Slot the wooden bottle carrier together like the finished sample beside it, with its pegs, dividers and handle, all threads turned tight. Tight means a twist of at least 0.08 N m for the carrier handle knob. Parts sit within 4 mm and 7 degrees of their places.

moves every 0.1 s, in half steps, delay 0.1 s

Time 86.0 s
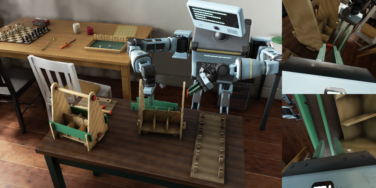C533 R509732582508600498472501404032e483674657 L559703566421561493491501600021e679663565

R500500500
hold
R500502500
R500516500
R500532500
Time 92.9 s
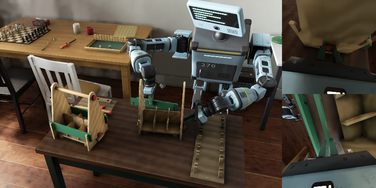C533 R509732582509600498472500404008e483674657 L551736542423562514518501598021e664697566

L500524500
L500524500
L500524500
L500524500
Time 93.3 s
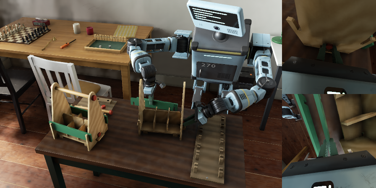C533 R509732582509600498472500404008e483674657 L551738542422561513518501598021e664699566

L502524500
L502522500
hold
hold
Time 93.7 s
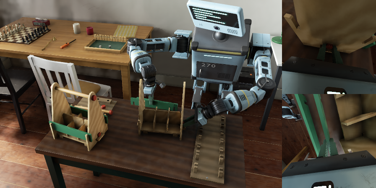C533 R509732582508600498472500404008e483674657 L551739542422561514518501598021e664700567

L500502498500500500500
hold
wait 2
L500500500
hold
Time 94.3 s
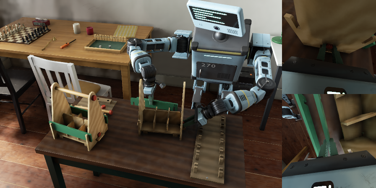C533 R509732582509600498472500404008e483674657 L551739542422561514518501598021e664700567

hold
hold
L500500500500500500515
hold
hold
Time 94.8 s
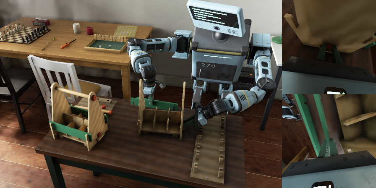C533 R509732582509600498472500404008e483674657 L551739542422561514518501598021e664700567

hold
R502496500 L502500500
R512478498 L510494498500500498500
R525454493 L518486497
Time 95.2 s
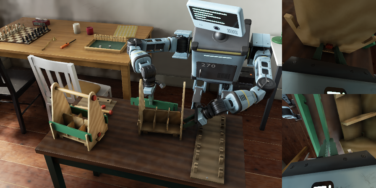C533 R509731582509600498472500404008e483674657 L551739542422561514518501598036e664700567

R538436486500496502500 L522472496
R547428479500494500500 L520464498500500502500
R550432466500492500500 L512474498
R550444455502490498500 L504492499
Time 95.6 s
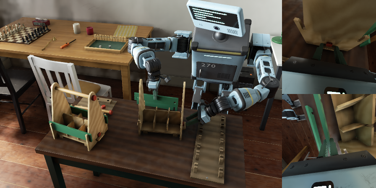C533 R516719579508600498474500403008e486669653 L555734541422561513518501598036e669697565

R537468452502488498500e533474449
R524490457500490498500e527484460
R511498473498494500500e514496479
Re504504491
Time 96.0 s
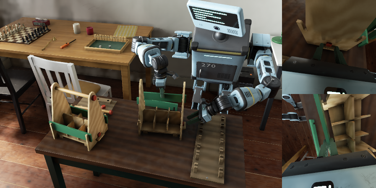C533 R525711569509600500482501402008e492664641 L556733541422561514518501598036e670697565

hold
hold
hold
R500504498
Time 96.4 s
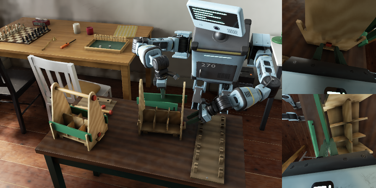C533 R525711568509600499483500401008e493664640 L556733541422561514518501598036e670697565

R497506496
R497508494
R499508494
R499508496
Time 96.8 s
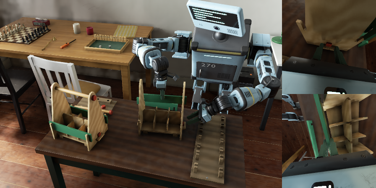C533 R524712567509600499483500401008e493665640 L556733541422561514518501598036e670697565

R500510498
R500510500
R500510500
R500510500
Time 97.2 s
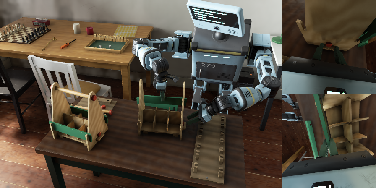C533 R524714567509600499483500401008e493666639 L556733541422561514518501598036e670697565

R500510500
R500512500
R498512500
R498512500
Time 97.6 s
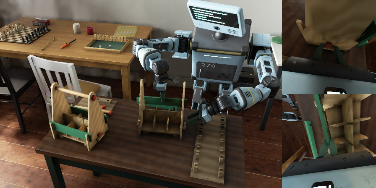C533 R525716567509600499483500401008e493667639 L556733541422561514518501598036e670697565

R496512501
R496514501
R498514500
R498514502
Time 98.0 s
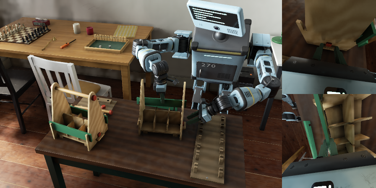C533 R524718567509600499483500401008e493668639 L556733541422561514518501598036e670697565

R498516502
R500516502
R500514502
R500512500
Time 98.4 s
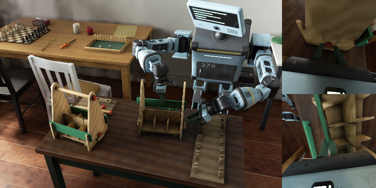C533 R524720567509600498483500401008e492669640 L556733541422561514518501598036e670697565

hold
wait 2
R498510500
R498510500500500498500
R498514500
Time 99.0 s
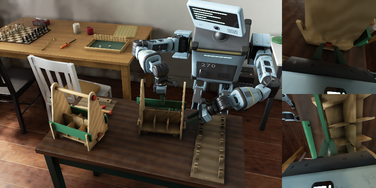C533 R524721567509600498483500401008e492669639 L556733541422561514518501598036e670697565

R500514500
R500514500
R498516500
R498518500
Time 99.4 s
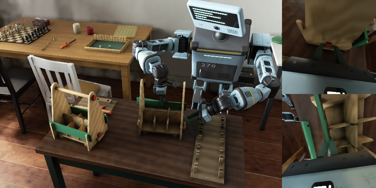C533 R525723567510600498483500401008e492670640 L556733541422561514518501598036e670697565

R496518501
R498516500
R500512500
R500514500
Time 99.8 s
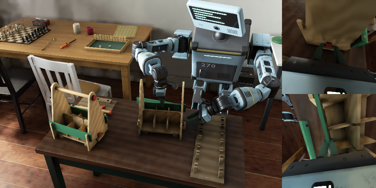C533 R524725567510600498483500401008e492671640 L556733541422561514518501598036e670697565

R500514500e502500498
R500516502e502498498
R500520502
hold
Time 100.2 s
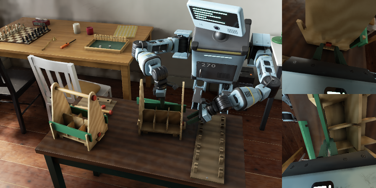C533 R524726567510600498483499401009e492671640 L556733541422561514518501598036e670697565

hold
R500502500
hold
hold
L500500500
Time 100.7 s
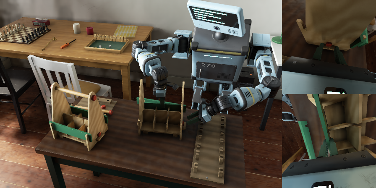C533 R524726567510600498483500402008e492671640 L556733541422561514518501598036e670697565

hold
hold
R500502502500500500518
hold
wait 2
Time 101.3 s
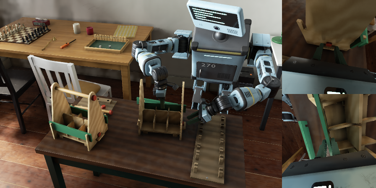C533 R524727567510600498483500402023e492671640 L556733541422561514518501598036e670697565

R500486498
R500462498
R496452513500504500500
R490464541500512500500
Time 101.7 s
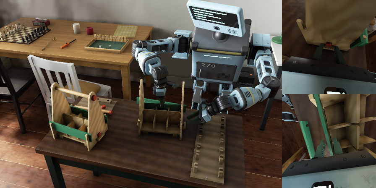C533 R524723567510600498483500402026e492670640 L556733541422561514518501598036e670697565

R484488564500518500500
R481518577500518500500
R479540580502512500500
R478554574
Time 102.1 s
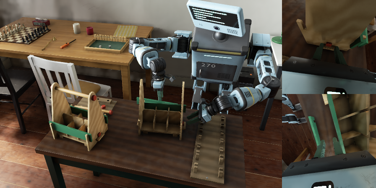C533 R521720579509600497472499404026e486669652 L556733541422561514518501598036e670697565

R480552563502502502500e479520559
R485544550502502502500e487510545
R490528534e492508530
R497512515500502500500
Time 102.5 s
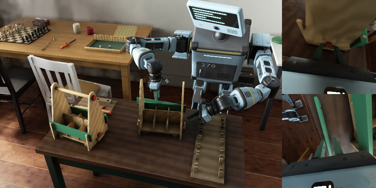C533 R517731594508600498469500405026e481674665 L556733541422561514518501598036e670697565

hold
R500502500
hold
hold
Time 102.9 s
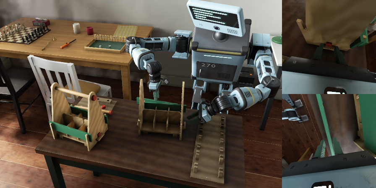C533 R517733595508600497468500405026e481675667 L556733541422561514518501598036e670697565

R498516500500500500506
R498532500
R500540500
R500542500
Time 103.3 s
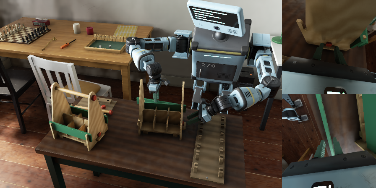C533 R517736596508600497468500405026e481676667 L556733541422561514518501598036e670697565

R500534500
R500526500
R500514500
hold
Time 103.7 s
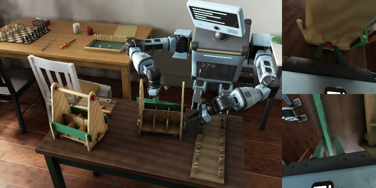C533 R517744595508600497468500405032e481678666 L556733541422561514518501598036e670697565

hold
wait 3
R500500500500500500468
hold
hold
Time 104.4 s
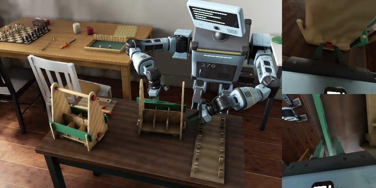C533 R517745596508600497468500405026e481679666 L556733541422561514518501598036e670697565

hold
hold
hold
R500484500
R501454504
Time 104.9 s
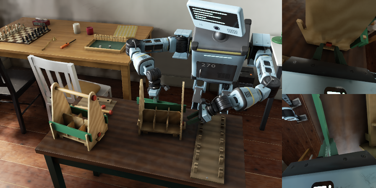C533 R517745596508600497468500405009e481679666 L556733541422561514518501598036e670697565

R505428515
R509414537
R512408551502502500500e496474542
R513406555
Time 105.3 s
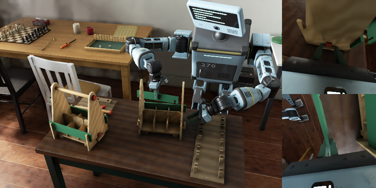C533 R518731600508600497468500405009e480676671 L556733541422561514518501598036e670697565

R514412552
R515422544
R510444529502498500500
R504476511
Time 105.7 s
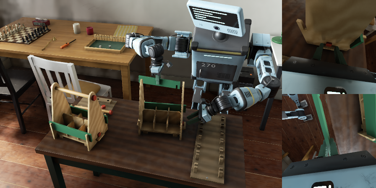C533 R521712611508600497467500406009e480671678 L556733541422561514518501598036e670697565

R502496502
hold
hold
B501502502
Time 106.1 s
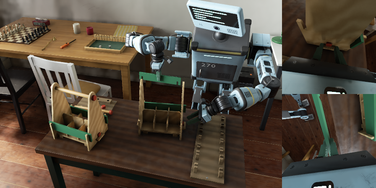C533 R522709612508600498468501405009e480671678 L556733541422561514518501598036e670697565

B503506506
B505512513
B508519520
B510525526
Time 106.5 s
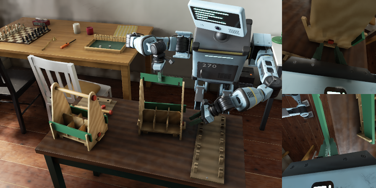C533 R525709609508600498470501405009e482671674 L560733538422561512516501599036e674697564

B512530530
B513532533
B513534535
B513534536
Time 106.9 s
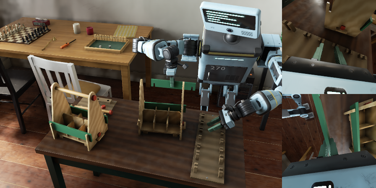C533 R543709591508600499478501402009e494671652 L585733524421561505507501600036e695697560

B513533535
B513530532
B511526527
B509521522
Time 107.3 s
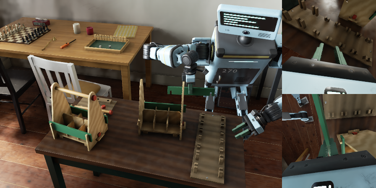C533 R566709573508600500489501401009e511671628 L615733510421561496496501600036e721697559

B506516516
B504509510
hold
hold
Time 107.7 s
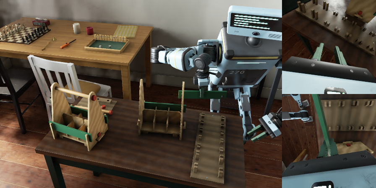C533 R579708565508600500494501400009e520671617 L630733505421561492491501600036e733697559

hold
hold
hold
hold
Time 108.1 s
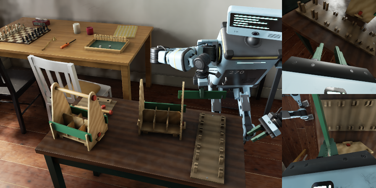C533 R578709565508600500494501400009e520671618 L629733505421561492491501600036e733697559

hold
R529496490500496500500
R561494478500492500500
R583492465500490502500
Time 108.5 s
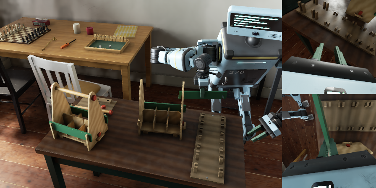C533 R580708564508600500495501400009e521670615 L629733505421561492491501600036e733697559

R592488458500490502500
R592486447498488502500e565462414
R577484438498486502500
R540478423498488502500
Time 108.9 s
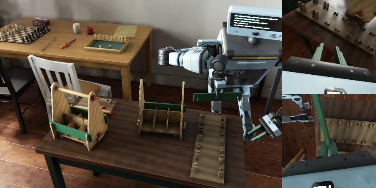C533 R599706554506600501504501400009e533663596 L630733505421561492491501600036e733697559

R497476413498492502500
R452478422498496502500
R422480436499498504500e495500505
R406484447499500504500e487496515
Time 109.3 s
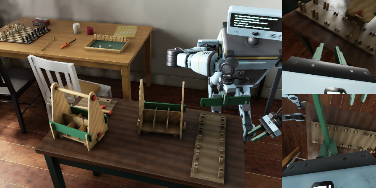C533 R600701537504600502511501401009e541660587 L630733505421561492491501600036e733697559

R399486455499502504500
R399488461498504502500
R399488463498504502500
R397490465499504504500
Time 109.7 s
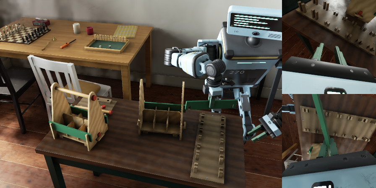C533 R578698527503600501509501400009e538661590 L630733505421561492491501600036e733697559

R397492465499504504500
R396494468498506502500
R397498471498506502500e500498500
R396506478500508502500e502500500
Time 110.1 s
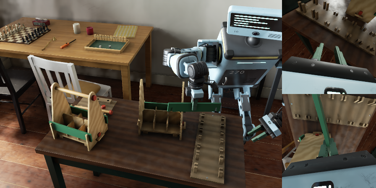C533 R555696520501600501506501400009e537662591 L630733505421561492491501600036e733697559

R397512484500510500500e503504493
R399524493500512498500e496510503
R403536505500514498500
R417552522499516496500
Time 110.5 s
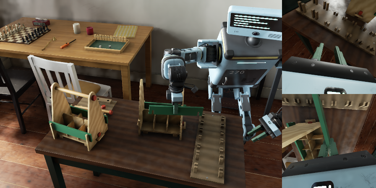C533 R533698517503600501499501400009e537663591 L630733505421561492491501600036e733697559

R438562537498518492500
R459558541498516492500
R480546534498512492500
R494526522499508496500
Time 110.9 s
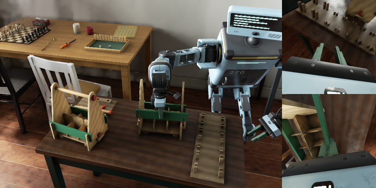C533 R519711524508600499486501401009e529669598 L629733505421561492491501600036e733697559

hold
R500500500
hold
hold
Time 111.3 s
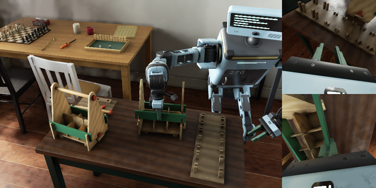C533 R518714526509600499483500402009e527671602 L630733505421561492491501600036e733697559

R501502504
R504504507500498498500
R502506508
R501508506
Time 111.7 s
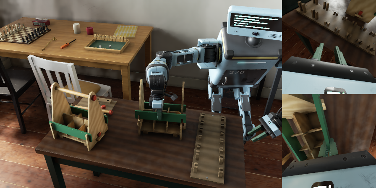C533 R518715527510600499483500401009e526672603 L630733505421561492491501600036e733697559

R501510504
R501510504
R500508502
R500508500
